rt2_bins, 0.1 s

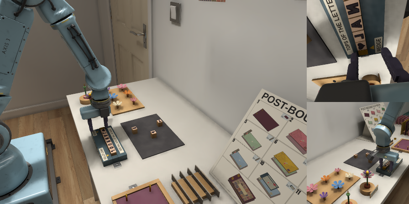R 407 85 44, 0 -1 -100, -100 1 0, 45. Camera 269 -642 549, 37 78 -49, 90 -43 -1

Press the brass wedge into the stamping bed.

0 128 128 143 128 128 128 96
